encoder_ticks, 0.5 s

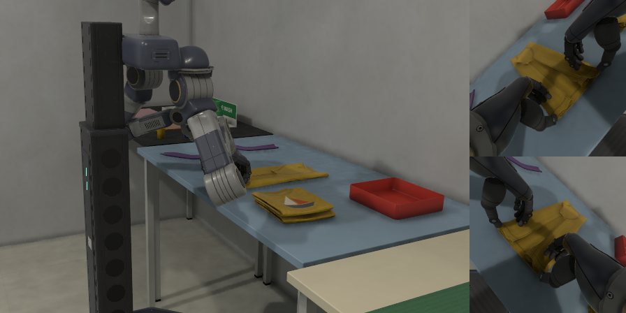R joints 83 40 -136 136 5 -73 49, 285 -63 28, -5 13 -99, 93 36 0, 36, tips 15 21 124, 21 72 125, 4 72 125, -13 72 121, -27 75 109. L joints -67 -29 27 136 2 -74 31, 285 72 26, -5 -12 -99, -95 32 1, 36, tips 15 -22 124, 21 -72 125, 4 -72 125, -12 -72 121, -27 -74 109. Torso joints 545. Base. Camera -499 -1603 564, 45 86 -25, 89 -46 2
2991,2499,502,3595,2109,1220,2609,36,15,21,124,21,72,125,4,72,125,-13,72,121,-27,75,109,1280,1714,2359,3600,2068,1207,2404,36,15,-22,124,21,-72,125,4,-72,125,-12,-72,121,-27,-74,109,545,0,0,2048

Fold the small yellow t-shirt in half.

2994,2512,480,3574,2096,1254,2625,36,15,21,124,21,72,125,4,72,125,-13,72,121,-28,74,110,1286,1697,2344,3580,2061,1245,2416,36,15,-22,124,21,-72,126,4,-72,125,-12,-72,121,-27,-75,109,545,0,0,2048
